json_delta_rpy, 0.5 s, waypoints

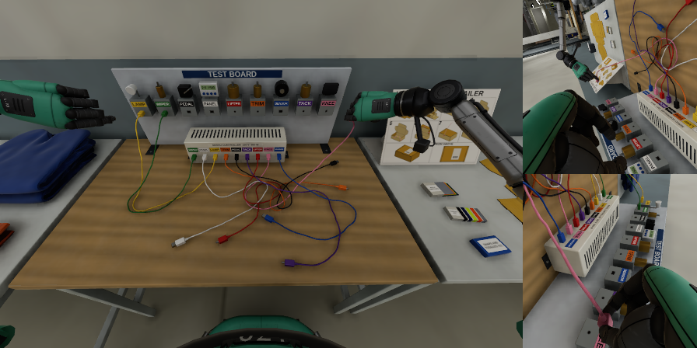R 639 -287 261, 79 -2 -61, 1 100 -1, 1, tips 11 37 123, 16 60 125, 7 45 63, -10 43 56, -22 41 52. L 491 358 349, 83 -27 -49, 34 94 6, 12, tips 16 -28 124, 15 -65 126, 6 -43 74, -10 -40 66, -21 -39 59. Base. Head 0 43. Camera 110 0 566, 69 0 -73, 0 -100 0

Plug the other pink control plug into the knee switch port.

{"right": {"position": {"x": -0.4, "y": -0.3, "z": 0.0}, "rotation": {"roll": 0.1, "pitch": 0.2, "yaw": -0.1}, "grip": 0.00, "thumb": {"thumb_x": 7.1, "thumb_y": 32.7, "thumb_z": -16.5}, "index": {"index_x": 6.7, "index_y": -33.4, "index_z": -17.9}, "middle": {"middle_x": -0.1, "middle_y": 0.4, "middle_z": 0.6}, "ring": {"ring_x": -0.1, "ring_y": 0.2, "ring_z": -0.2}, "little": {"little_x": 0.3, "little_y": 0.0, "little_z": 0.0}}, "left": {"position": {"x": -0.4, "y": -0.3, "z": 0.3}, "thumb": {"thumb_x": 0.3, "thumb_y": 0.6, "thumb_z": 0.0}, "index": {"index_x": 0.7, "index_y": 0.0, "index_z": 0.0}, "middle": {"middle_x": 0.0, "middle_y": -0.1, "middle_z": 0.2}, "ring": {"ring_x": -0.1, "ring_y": -0.6, "ring_z": -0.5}, "little": {"little_x": -0.5, "little_y": 0.3, "little_z": 0.4}}, "base": {"forward": 33.3, "left": 17.4, "turn_left": 0.2}}
